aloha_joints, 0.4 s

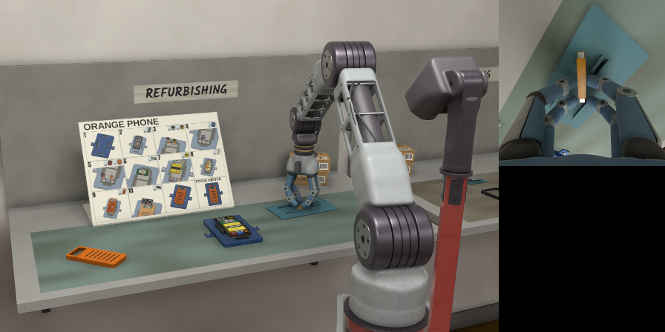R joints 70 39 88 0 52 128, 526 -586 25, 0 -1 -100, -95 31 0, 13, tips 18 -14 147, 18 14 146, -18 14 146, -18 -14 147. Torso joints 293. Base. Camera 437 1169 661, 14 -95 -29, -99 -14 1
[1.223, 0.688, 1.543, -0.002, 0.904, 2.236, 0.10, 0.018, -0.014, 0.147, 0.018, 0.014, 0.146, -0.018, 0.014, 0.146, -0.018, -0.014, 0.147, 0.293, 0.000, 0.000, 0.000]

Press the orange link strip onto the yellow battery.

[1.223, 0.696, 1.549, -0.002, 0.887, 2.235, 0.07, 0.018, -0.011, 0.147, 0.018, 0.011, 0.146, -0.018, 0.011, 0.146, -0.018, -0.011, 0.147, 0.293, 0.000, 0.000, 0.000]
